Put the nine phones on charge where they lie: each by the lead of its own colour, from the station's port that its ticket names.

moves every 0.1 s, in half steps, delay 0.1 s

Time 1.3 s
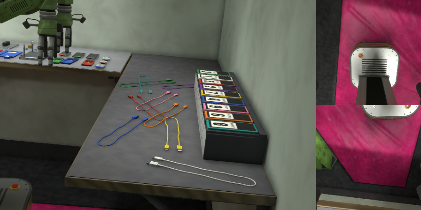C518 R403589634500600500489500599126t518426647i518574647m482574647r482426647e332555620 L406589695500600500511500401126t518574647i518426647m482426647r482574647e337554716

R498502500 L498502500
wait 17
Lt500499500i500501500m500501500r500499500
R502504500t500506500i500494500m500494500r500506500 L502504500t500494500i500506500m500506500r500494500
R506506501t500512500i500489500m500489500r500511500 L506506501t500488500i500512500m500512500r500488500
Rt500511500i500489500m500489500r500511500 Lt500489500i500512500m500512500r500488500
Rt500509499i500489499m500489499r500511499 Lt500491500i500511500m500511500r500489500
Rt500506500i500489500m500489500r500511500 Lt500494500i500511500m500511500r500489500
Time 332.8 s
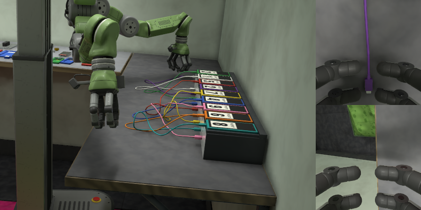C518 R474600491512591461510538592015t518484631i518515630m482515630r482484630e447568585 L538622760500600500429500570016t518516630i518484631m482484631r482516631e470566723

hold
hold
R496500502
L498502502
hold
hold
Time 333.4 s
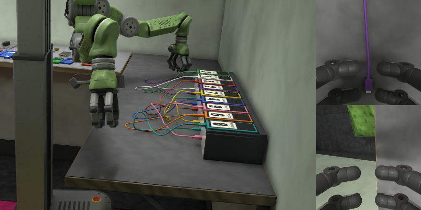C518 R474600491512591461510538592015t518484631i518515630m482515630r482484630e446568586 L538622760500600500429500570016t518516630i518484631m482484631r482516631e470566723

hold
L498512500500498500500
L496526498498496500500
L496534498498496500500
L496534498
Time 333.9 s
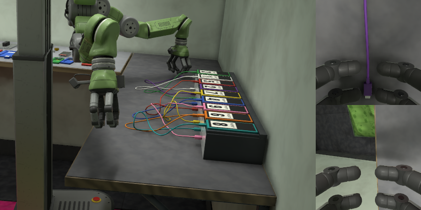C518 R474599491512591461510538592015t518484631i518515630m482515630r482484630e446568585 L537626760500600499428500569016t518516630i518484631m482484631r482516631e470566723

L496530498500498500500
L498524500
L498516500
L498510500
hold
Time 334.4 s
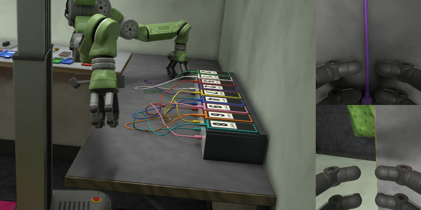C518 R474599491512591461510538592015t518484631i518515630m482515630r482484630e446568585 L537632760500600500427500568016t518516630i518484631m482484631r482516631e470568723

hold
Lt500495501i500505500m500505500r500495500
hold
Lt500495500i500505500m500505500r500495500
L498504500t500496500i500505500m500505500r500495500
Li500505500m500505500r500495500
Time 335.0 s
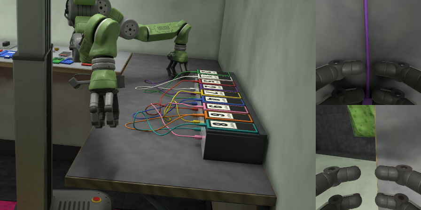C518 R474599491512591461510538592015t518484631i518515630m482515630r482484630e446568585 L537632760500600500427500568007t518512631i518489631m482489631r482512631e470568723

Lt500497500i500505500m500505500r500495500
Lt500496500i500505500m500505500r500495500
Lt500496500i500506500m500500499r500500499
Lt500495499i500506499m500500499r500500499
Lt500499499i500502499m500502499r500498499
